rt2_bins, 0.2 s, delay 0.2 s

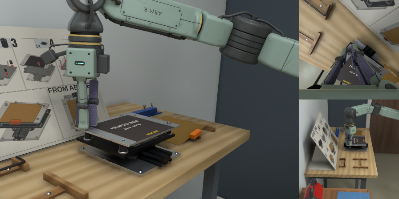R 442 615 83, 0 0 -100, 97 -25 0, 13. Base. Camera -159 628 259, 95 -24 -21, -23 -97 5

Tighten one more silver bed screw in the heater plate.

0 126 127 128 128 128 220 228 128 128 128
